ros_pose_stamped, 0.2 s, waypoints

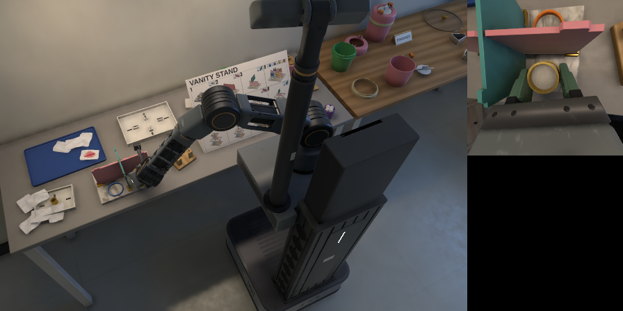R 283 532 53, 59 17 -79, 20 -98 -6, 48. Base. Camera -535 555 1219, 53 -26 -81, -42 -91 1
pose: {position: {x: 0.2829, y: 0.5320, z: 0.0535}, orientation: {x: -0.943, y: -0.085, z: -0.318, w: 0.059}}
gripper: {position: 0.0482}
base: {forward: 0.0000, left: 0.0000, turn_left: 0.000}

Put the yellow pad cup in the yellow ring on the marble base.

pose: {position: {x: 0.2830, y: 0.5320, z: 0.0526}, orientation: {x: -0.943, y: -0.086, z: -0.318, w: 0.053}}
gripper: {position: 0.0617}
